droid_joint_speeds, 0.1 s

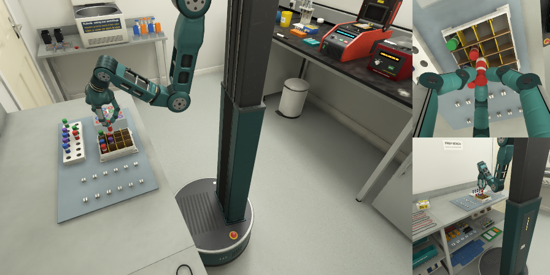R joints -3 5 126 -26 -99 -149, 422 -28 142, 1 0 -100, -77 64 -1, 13, tips 0 -16 152, 13 7 152, -12 7 152. Torso joints 775. Base. Camera 238 793 705, -19 -73 -65, -97 25 0

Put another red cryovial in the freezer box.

[-0.16, -0.41, 0.44, -0.09, -0.08, 0.09, 1.00, 0.000, 0.000, 0.000, 0.000, 0.000, 0.000, 0.000, 0.000, 0.000, 0.000, 0.000, 0.000, 0.00]
